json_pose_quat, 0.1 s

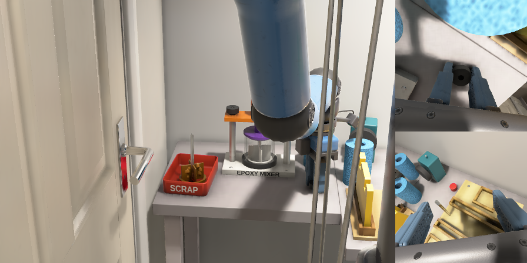R 581 -234 196, 60 49 -63, 63 -78 -1, 94. L 522 104 11, 0 0 -100, -93 -37 0, 27. Base. Camera -775 181 666, 91 13 -38, 13 -99 -1
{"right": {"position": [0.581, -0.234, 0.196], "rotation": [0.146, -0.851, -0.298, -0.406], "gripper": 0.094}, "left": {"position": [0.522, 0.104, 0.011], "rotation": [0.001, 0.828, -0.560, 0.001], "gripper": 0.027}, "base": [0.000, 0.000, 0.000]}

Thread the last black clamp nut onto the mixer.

{"left": {"position": [0.522, 0.104, 0.015], "rotation": [0.001, 0.830, -0.558, 0.001], "gripper": 0.001}}
